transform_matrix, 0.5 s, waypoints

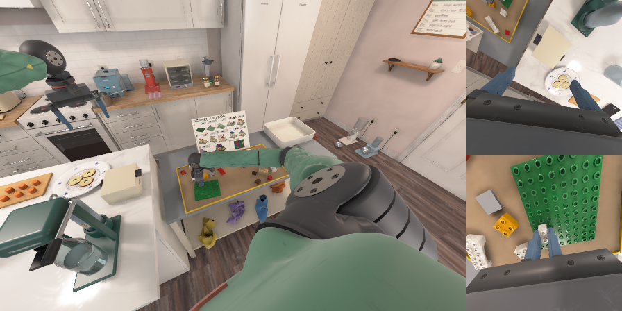R 697 -338 37, 1 1 -100, -86 52 0, 14. L 900 -36 533, 0 0 -100, 0 100 0, 110. Camera 126 -62 851, 52 -51 -69, -70 -71 1
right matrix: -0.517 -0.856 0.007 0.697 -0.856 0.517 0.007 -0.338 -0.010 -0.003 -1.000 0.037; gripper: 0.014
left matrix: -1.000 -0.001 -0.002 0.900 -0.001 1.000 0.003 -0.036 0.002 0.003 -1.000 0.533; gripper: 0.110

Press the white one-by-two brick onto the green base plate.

right matrix: -0.518 -0.855 0.005 0.697 -0.855 0.518 0.003 -0.338 -0.005 -0.002 -1.000 0.031; gripper: 0.000
left matrix: -1.000 0.000 -0.001 0.899 0.000 1.000 0.001 -0.037 0.001 0.001 -1.000 0.533
